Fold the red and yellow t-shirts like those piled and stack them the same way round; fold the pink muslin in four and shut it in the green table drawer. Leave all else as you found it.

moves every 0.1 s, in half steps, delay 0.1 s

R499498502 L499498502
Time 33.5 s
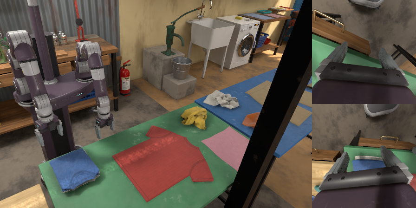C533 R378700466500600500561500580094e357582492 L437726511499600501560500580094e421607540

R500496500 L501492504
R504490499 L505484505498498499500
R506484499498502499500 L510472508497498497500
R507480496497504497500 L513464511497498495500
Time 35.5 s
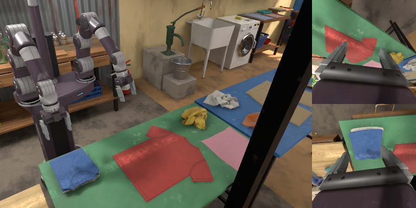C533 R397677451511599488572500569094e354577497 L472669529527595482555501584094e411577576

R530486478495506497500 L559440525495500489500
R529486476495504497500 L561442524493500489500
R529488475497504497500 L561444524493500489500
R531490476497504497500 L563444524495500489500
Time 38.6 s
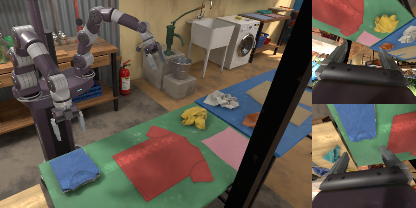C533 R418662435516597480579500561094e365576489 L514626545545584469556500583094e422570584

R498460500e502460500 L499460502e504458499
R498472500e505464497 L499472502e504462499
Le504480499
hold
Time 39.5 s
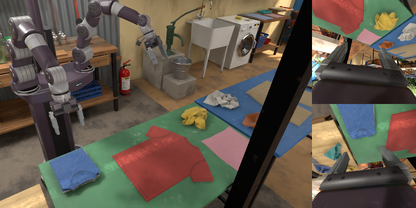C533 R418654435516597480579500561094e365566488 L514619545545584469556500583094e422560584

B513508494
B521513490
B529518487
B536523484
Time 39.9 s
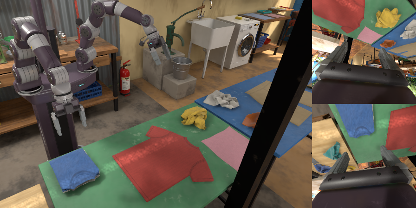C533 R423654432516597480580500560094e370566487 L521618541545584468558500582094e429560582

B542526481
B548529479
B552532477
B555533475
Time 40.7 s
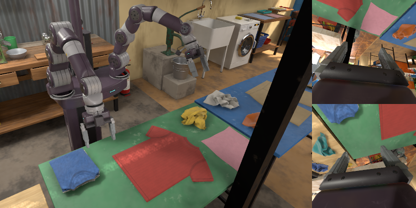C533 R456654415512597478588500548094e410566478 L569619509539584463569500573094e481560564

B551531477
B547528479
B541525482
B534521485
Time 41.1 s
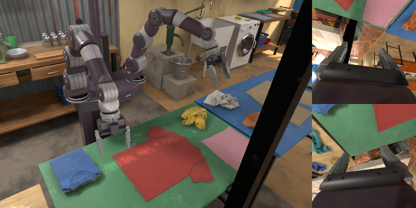C533 R471654405511597477591500542094e430566471 L590619491537584460573500568094e506560552

B527517488
R495496503 B519512491
B511507495
hold
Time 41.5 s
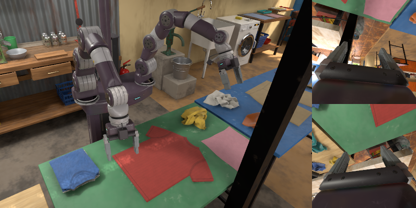C533 R479654400510597477592500539094e440566467 L600619482535584459576500565094e520560544

hold
hold
hold
hold
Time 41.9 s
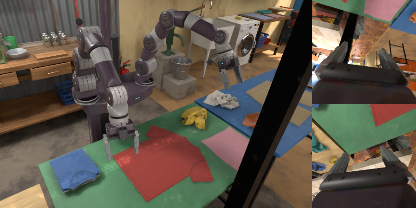C533 R478654400510597476592500539094e441566466 L600618482536584459576500565094e521560544

hold
hold
hold
R496500507500496500460 L491500504502502500460
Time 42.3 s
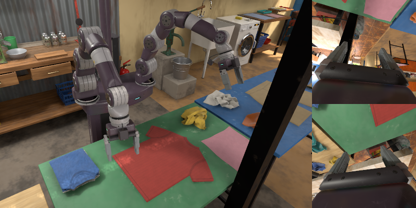C533 R479654400510597477592500539094e442566466 L600619482535584459576500565094e522560543

R495502512500494502460 L487506505502506500460
R494504516500492502460 L481508507504508499460
R493504520500488502484 L476512510506510501487
R492506525500484502500 L470514511508512500500
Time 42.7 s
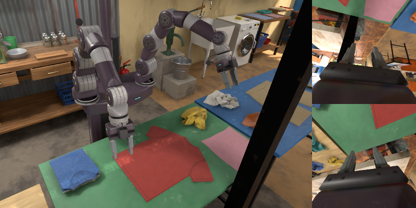C533 R478655403510597477590501543038e441566467 L597620483534585459579498562045e520559544

R489508529501482504500 L466518514508516498500
R488510534501480504500 L461522516510518500500
R489514538503476503500 L457526517510520500500
R487516540503474505500 L453530518512522499500
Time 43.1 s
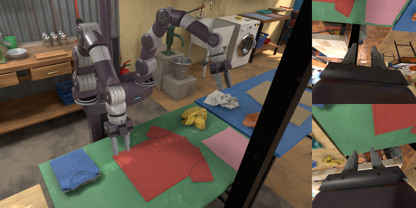C533 R476658409511597479582503556038e439564470 L589625485529587461586494551045e517558546

R486516543501472506500 L449532520512522499500
R484518543501472506500 L447534521514524499500
R484520543503472505500 L448536523514524499500
R485520541503472505500 L450538522513524501500
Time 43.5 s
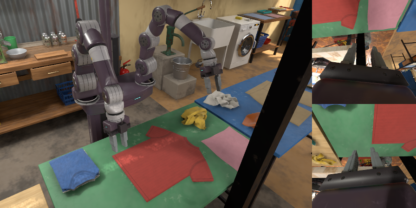C533 R473662418510598483568506573038e438562473 L578633489524590465593489534045e512557548

R487520540501472506500 L449538520513524501500
R487522540501472506500 L450540522514524499500
R487522540503472505500 L452540524514524499500
R487522540503472505500 L450540524514524499500
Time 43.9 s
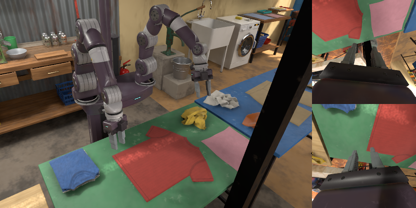C533 R470667427510599486551507586038e437562475 L567642494518594470598485515045e508556550

R487524538501472506500 L450540522512522499500
R487524538501472506500 L450544524513522501500
R487524538503472505500 L452544524512524499500
R487526538503472505500 L452544524514524499500
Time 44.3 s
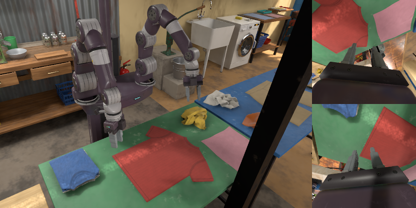C533 R467673435508599489530508595038e437562477 L557652499514596476599484496045e506556550

R487526538501472506500 L455544525514524499500
R488526536501472504500 L453546526512524499500
R490526535503472503500 L453546526513524501500
R490526535503472503500 L453548526513524501500
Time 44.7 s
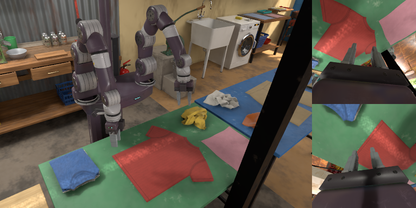C533 R464679443506600493508507599038e439563477 L546662504512598484596485476045e505557550

R490528533501472504500 L455548525509524502500
R490530533501472504500 L454548523507526502500
R490530533503472503500 L452552524507526502500
R490532533503472503500 L453554526507526502500
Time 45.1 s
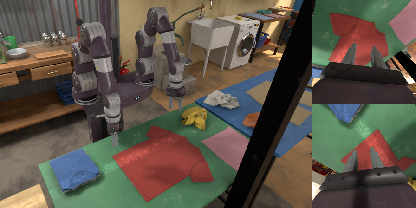C533 R462686450504600495486506599038e441565476 L536673509508599489589488457045e506559547

R491534531502472501500 L455556525507526502500
R491534531502470501500 L457558525507524502500
R491534531503472503500 L455558527507524504500
R492534529501474504500 L457556525507524502500
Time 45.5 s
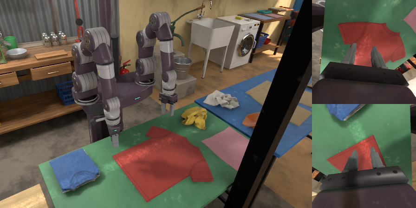C533 R460694457503600498464503593038e445569473 L526686514504600493579493440045e509563540

R494532526500476502500 L462552523507524502500
R493528522502478501500e525520484 L466546521505520503500
R493524520502480501500e529518476 L469540518504516501500e498534482
R494522518500484502500e528516481 L475534514502514501500e490532494
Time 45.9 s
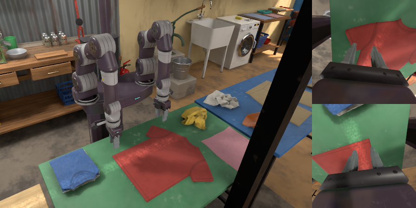C533 R459701462501600499448501585038e451574470 L518698519501600498568498427045e512571531

R495518514500488500500e521516485 L479528513502512501500e489528498
R497512511500490500500e510508491 L482520511502510501500e490522500
R498508509500492500500e513510493 L487514507502508500500e492514502
R497506505e509506494 L493506506e495508503
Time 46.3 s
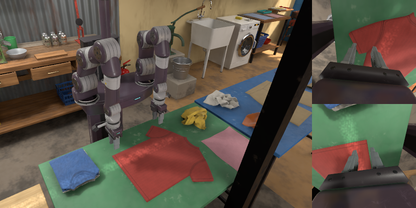C533 R458704465500600500440500580038e456577467 L514704522500600500561500421045e510577529

R499502502500498500500e503502497 L498500500e497502503
Re500500500 L500498500500500500500e499500502
Le500500500
hold
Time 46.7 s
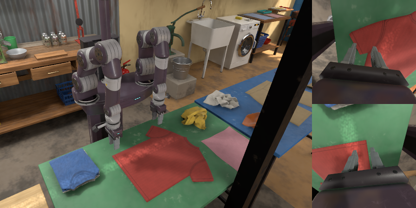C533 R458705465500600500439500579038e457578467 L514705522500600500561500420045e510578529

hold
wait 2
R502510501 L496512509
R504526501 L492526518
R504536501500502500500 L489536523
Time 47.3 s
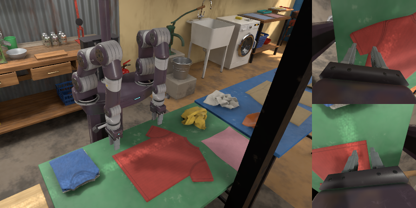C533 R458707465500600500439500579038e458579466 L513707523500600500561500420045e510579529

R502542501 L487542524
R500546502 L487546522
R500544500 L486546520
R498538500 L486538518
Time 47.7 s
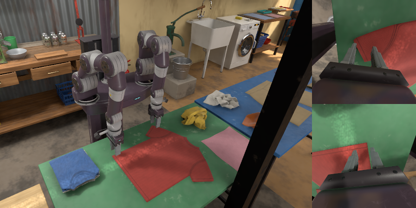C533 R459717465500600500440500580038e464589462 L511717528500600500561500421045e512588525

R499530502 L487530513
R499516502 L492516508
hold
hold
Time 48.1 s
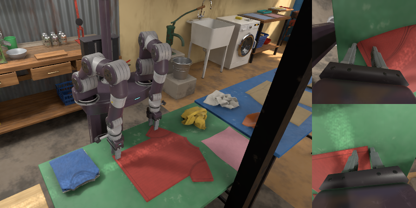C533 R459722465500600500440500580038e466596459 L509723530500600500561500421045e512596522

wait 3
R500498500
L500500500
hold
hold
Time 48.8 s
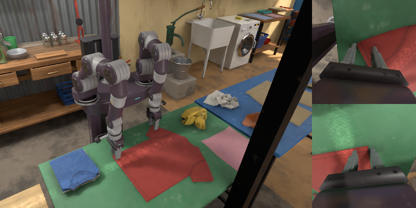C533 R459722465500600500440500580038e466596459 L509723530500600500561500421045e513596522

Le471494569
Le471494569
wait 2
R500500502
R500502502 L500502502
R498502500
R498502500 L499502502
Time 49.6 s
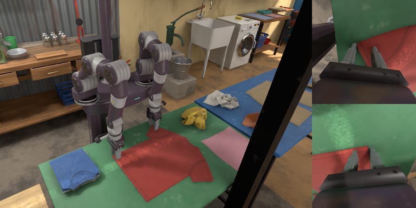C533 R460723465500600500440500580038e467597459 L509723530500600500561500421045e513596522

R499504502 L498502500
R499504502 L498504500
R500502500
R500504500 L500502500
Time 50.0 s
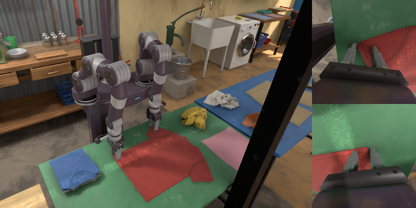C533 R459724465500600500440500580038e467598459 L509724530500600500561500421045e513597521

L500504500
hold
L499502502
hold
hold
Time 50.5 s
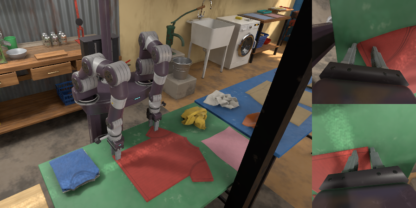C533 R459724465500600500440500580038e467598459 L509724530500600500561500421045e513598521

R499502502500500500462 L498502500500500500490
L498502500500500500490
L499502502500500500490
L499502502500500502490
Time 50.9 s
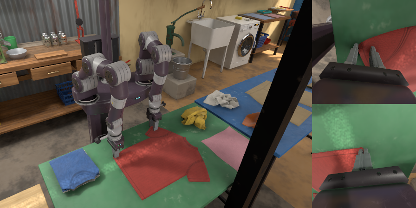C533 R460724465500600499440501580003e467598459 L509724530501600500561499421035e513598521

L499502502500500502490
L499504502500500500490
L499502502500500500492
R498504500 L499502502502500500492
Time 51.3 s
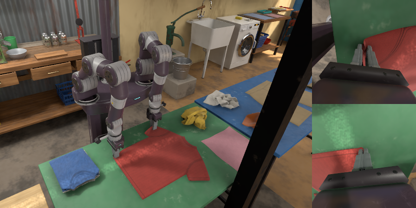C533 R459724465500600499440501580003e467598459 L509724530500600499561499421008e513598521

hold
L499504502500500500495
R498502500
L499502502
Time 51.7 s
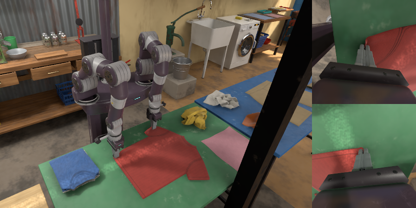C533 R459724465500600500440501580003e467598459 L509724530501600499561499421003e513598521

hold
hold
hold
R498504500
hold
L499504502
hold
L499502502
R499502502
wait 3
Le501504504
Le494500520
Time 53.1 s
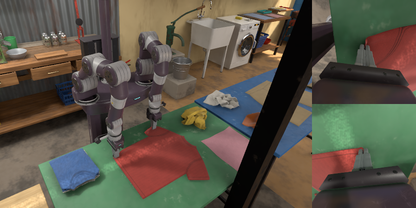C533 R459724465500600499440501580003e467598459 L509724530501600499561499421003e513598521

Le489500531
Le485500539
hold
Re491502506 Le479498550
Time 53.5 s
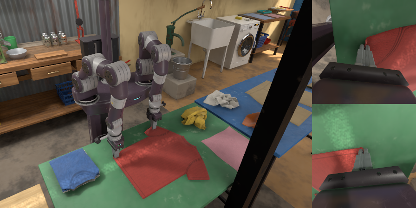C533 R459724465500600499440501580003e467598459 L509724530501600499561499421003e512598522

Re479502515 Le477500551
hold
hold
hold
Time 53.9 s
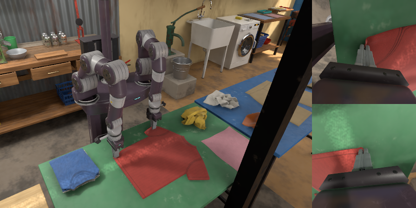C533 R459724465501600499440501580003e465598460 L509724530501600499561499421003e509597529

Re466498529
hold
hold
R501500498502500501500 L502498500
